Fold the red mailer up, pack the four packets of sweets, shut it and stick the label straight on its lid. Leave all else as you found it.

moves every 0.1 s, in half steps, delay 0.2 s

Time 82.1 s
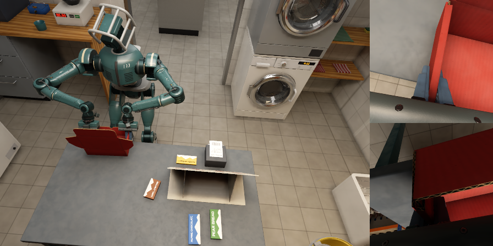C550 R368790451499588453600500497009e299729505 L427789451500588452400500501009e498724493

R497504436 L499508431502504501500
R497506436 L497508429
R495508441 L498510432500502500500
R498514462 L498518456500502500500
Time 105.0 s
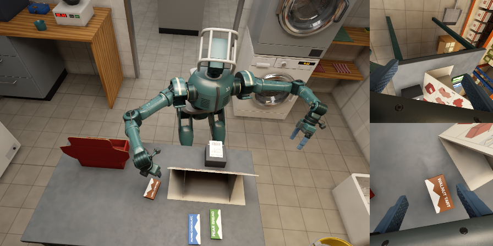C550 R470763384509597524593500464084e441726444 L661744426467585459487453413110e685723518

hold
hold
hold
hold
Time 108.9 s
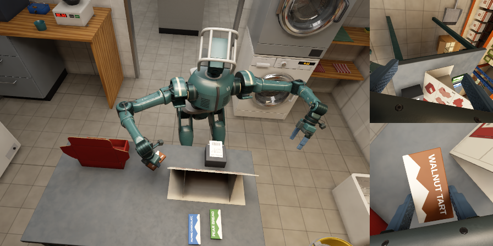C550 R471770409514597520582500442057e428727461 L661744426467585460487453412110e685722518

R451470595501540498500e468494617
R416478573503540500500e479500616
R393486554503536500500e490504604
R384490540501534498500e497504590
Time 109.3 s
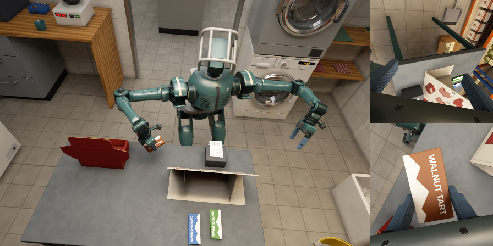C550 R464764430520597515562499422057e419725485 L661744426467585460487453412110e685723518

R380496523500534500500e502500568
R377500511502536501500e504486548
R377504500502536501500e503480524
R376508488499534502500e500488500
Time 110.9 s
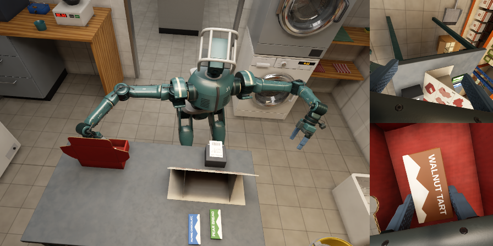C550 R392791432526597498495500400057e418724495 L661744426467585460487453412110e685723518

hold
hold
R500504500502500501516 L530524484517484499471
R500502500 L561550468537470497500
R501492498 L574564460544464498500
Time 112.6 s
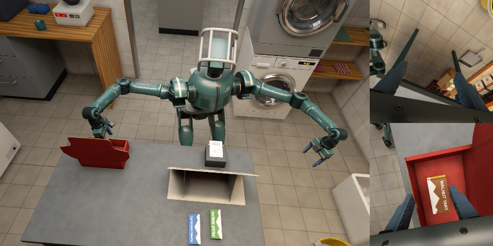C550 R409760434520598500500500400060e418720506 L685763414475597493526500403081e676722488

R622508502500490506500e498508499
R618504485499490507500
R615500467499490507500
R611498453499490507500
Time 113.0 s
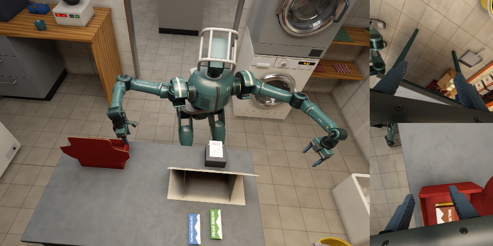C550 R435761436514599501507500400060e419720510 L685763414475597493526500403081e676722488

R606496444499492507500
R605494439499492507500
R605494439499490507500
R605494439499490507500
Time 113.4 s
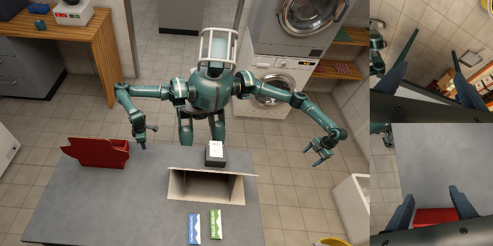C550 R458760427507600501514500401060e418722491 L685763414475597493526500403081e676722488

R600494441498492509500e551516373
R569494459498494506500e539504418 Le500494500
R527498484
R501500498
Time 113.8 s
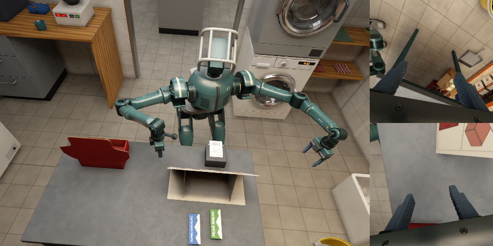C550 R481759415501600501520500402060e427727463 L685763414475597493526500403081e676722488

hold
hold
hold
hold
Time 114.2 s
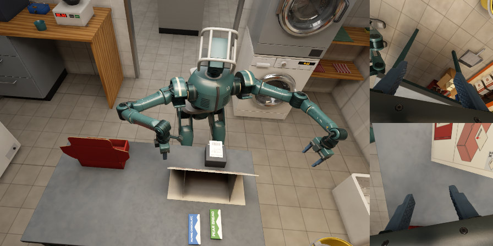C550 R484758413500600500521500402060e429726459 L685763414475597493526500403081e676721488

L500498500
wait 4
B500501498
B499503496
B499505493
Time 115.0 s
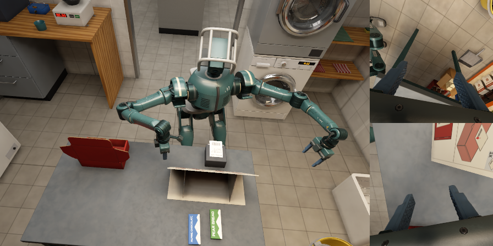C550 R484759413500600500522500402060e429726459 L685763414475597493526500403081e676721488

B499507491
B499509488
B498511486
B498513484
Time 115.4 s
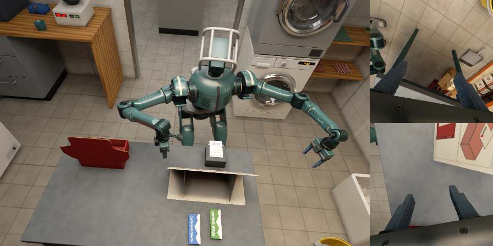C550 R484759415500600500519500402060e429726462 L684763412475597494524500403081e677721487

B497514482
B497516479
B497517476
B497519474
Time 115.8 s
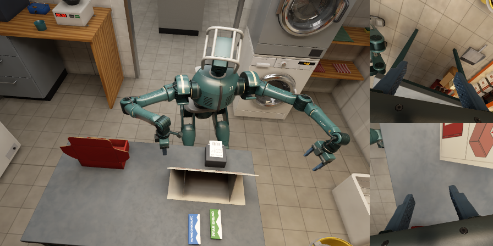C550 R484759421500600500514500401060e432726470 L684763407475597495519500402081e680721483

B497521473
B497523471
B497525468
B496526466
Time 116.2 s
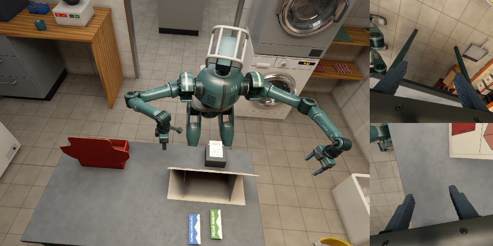C550 R484759429500600500507500400060e436726482 L682763400474597497511500401081e685721476

B496527464
B496528462
B496530460
B495532459
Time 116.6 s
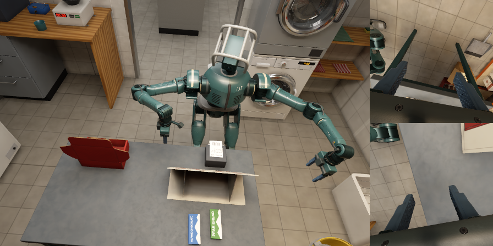C550 R485759440500600500496500400060e442726497 L680763391474597500501500400081e690721466

B495533458
B495534456
B496535454
B495536453
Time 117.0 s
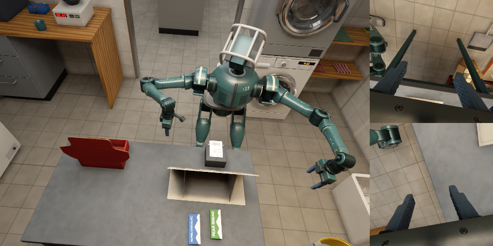C550 R488758453500600500484500401060e453726515 L675763380474597503489500401081e694721454

B495537452
B495538451
B495538449
B495539449
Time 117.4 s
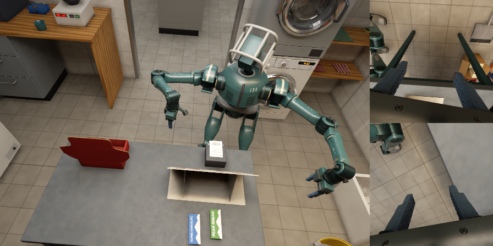C550 R494759468500600500470500405060e467726533 L669763369475597506475500403081e698721439

L499500502 B495540448
B495541447
B495541446
B495541446
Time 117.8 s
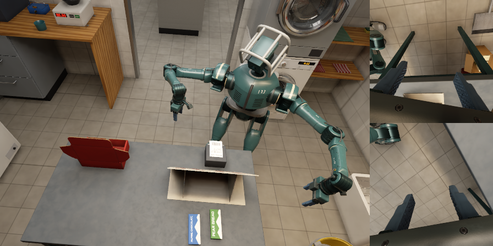C550 R502758482500600500456500410060e485726551 L659763358476597510460500408081e699721423

B494541446
B494542445
B495542445
B495542445
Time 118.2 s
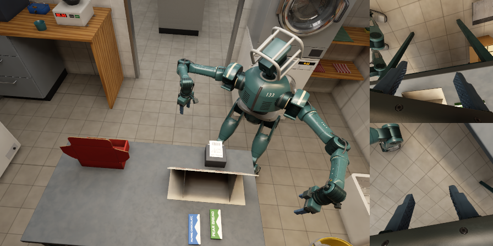C550 R513759496500600500442500419060e507726566 L648763348478597514446500416081e698721406

B495542445
B494542445
B494542446
B495541446
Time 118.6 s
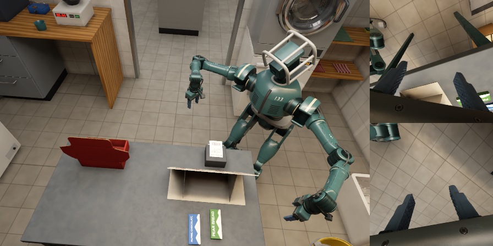C550 R526759507500600500429500429060e532726578 L635763339481597517433500426081e694721388

B495541446
B495541447
B495540448
B495539449
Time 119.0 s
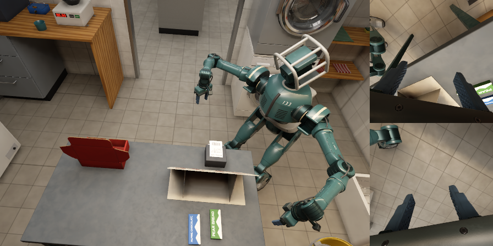C550 R541759517500600500419500441060e558726585 L621763333484597520422500438081e687721372

B495539449
B495538450
B495537451
B495536453
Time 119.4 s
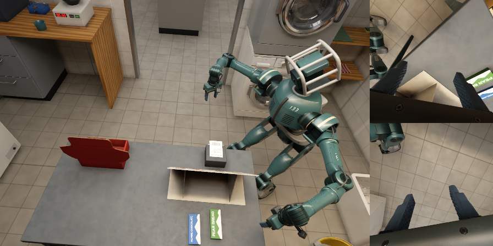C550 R556759523500600500411500454060e584726588 L608763330487597522413500450081e678721358

B495535454
B495534456
B495533457
B496531458
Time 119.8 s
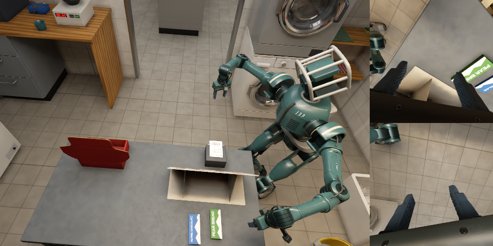C550 R570759527500600500405500467060e607726588 L595763328490597524407500463081e669721346

B496530460
B496529462
B496528464
B496526465
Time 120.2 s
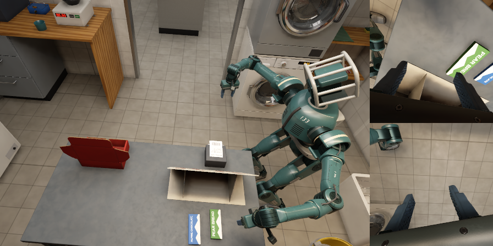C550 R583759529500600500402500479060e628726585 L583763329493597525403500475081e658721337

B496525467
B496523470
B497522472
B497520474
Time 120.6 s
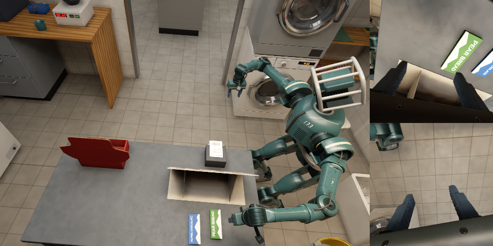C550 R594759530500600500401500489060e645726580 L574763330496597525401500485081e649721331

B497518476
B497516479
B498514481
B498513483
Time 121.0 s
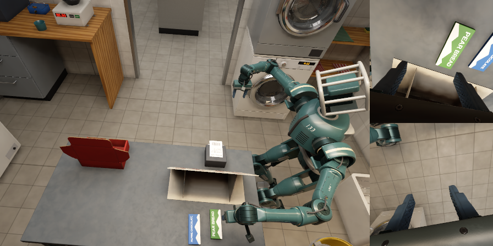C550 R603759529500600500400500497060e657726575 L567763332498597526400500492081e642721327

B498511485
B498509488
B499507491
B499506493
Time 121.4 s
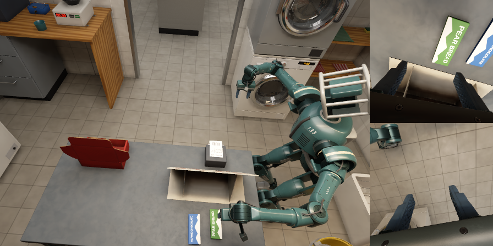C550 R608758528500600500400500502060e665726572 L563763333499597526400500497081e637721324

B499504495
hold
hold
hold
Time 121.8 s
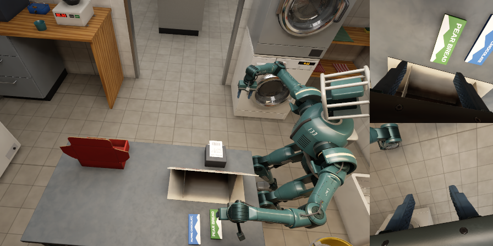C550 R610758528500600500400500503060e669726570 L561763333500597526400500499081e635721323

hold
L490538497500502500500
L481576494
L478594495500504500500
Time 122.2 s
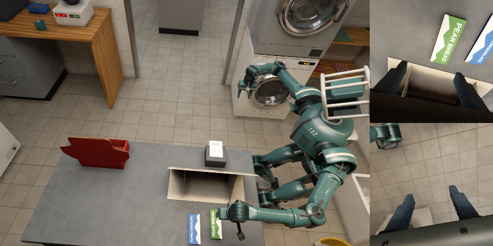C550 R610758528500600500400500503060e669726570 L561763333499597526400500499081e635721323

L480590499500504500500
L486588507
L492584512
L498566511
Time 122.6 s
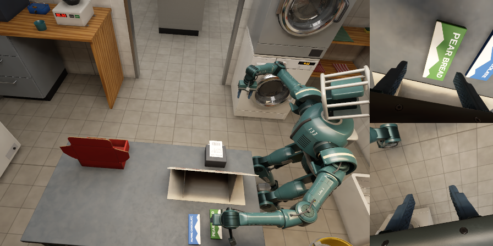C550 R610758528500600500400500503060e669726570 L557782333501597526400500501081e631728327

L499544510
L502530507
L503528505501502496460
hold
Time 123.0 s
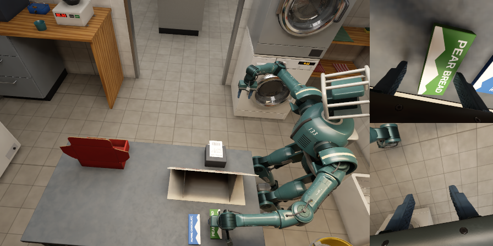C550 R610758528500600500400500503060e669726570 L555792334498597525400497500081e630733328

hold
hold
hold
hold
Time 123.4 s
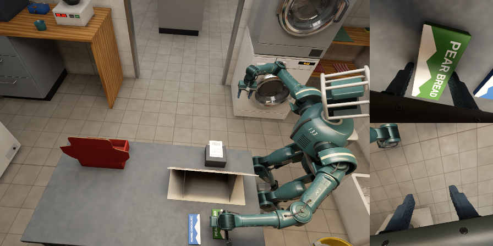C550 R610759528500600500400500503060e669726570 L556795335500597526400500502055e630734329

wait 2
L508454499
L523412498500496500500
L543408492500474500500
L562434490500452500500
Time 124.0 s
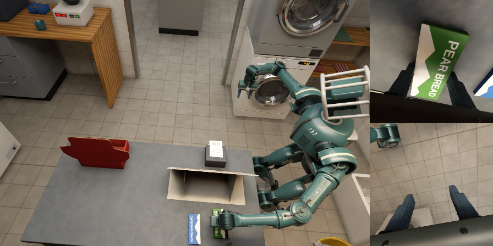C550 R610759528500600500400500503060e669726570 L557793335501597526400500502054e631733328

L577454487500442500500
L589462489501440498500
L591466489503438500500
L593468487502438501500
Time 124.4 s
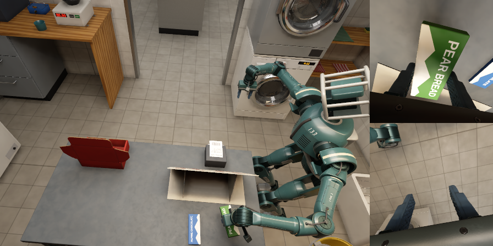C550 R610759528500600500400500503060e669726570 L568777333493597524404499473054e647727314

L594468486500440500500
L594466486501440498500
L592468484501438498500
L592468484501438498500
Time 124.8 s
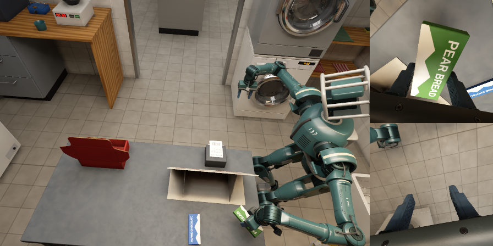C550 R610759528500600500400500503060e669726570 L588771331482597519425499434054e670726305

L592468484501440498500e595502500
L594466483500440500500e594508504
L594468483500440500500e593510511
L590470485500442500500e585510518
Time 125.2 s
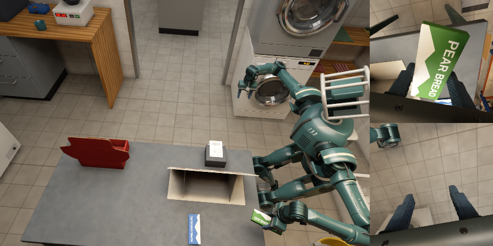C550 R610759528500600500400500503060e669727570 L608764328476597510461500408054e692725303

L557480491501464498500
L521492497501486498500
L501500498
hold
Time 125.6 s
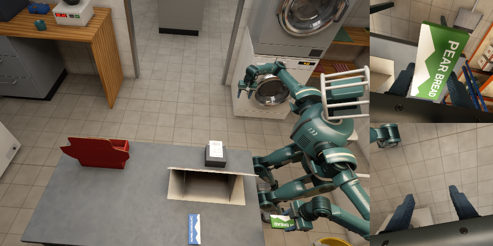C550 R610758528500600500400500503060e669726570 L625758326473596501497500400054e708727306

hold
B500498500
B500495500
B500491500
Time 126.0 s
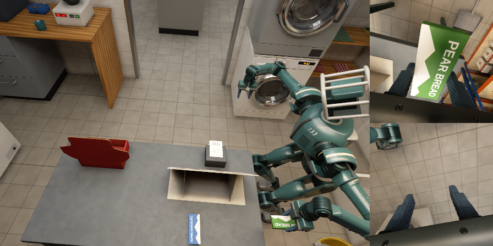C550 R610759528500600500400500503060e669726570 L625758326474597501498500400054e708727306

B500487499
B500483499
B500480499
B499476499
